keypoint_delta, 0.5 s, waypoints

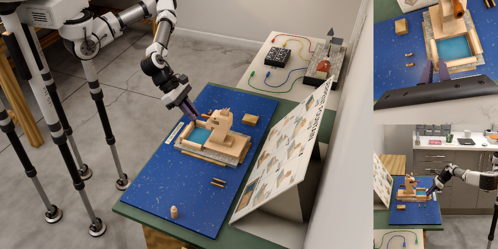R -10 744 903, 57 77 -29, -44 -1 -90, 15. Base. Camera 807, -3 66 75, 100 5 0

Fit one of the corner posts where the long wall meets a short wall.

R501499499502502511494502493 B500500500
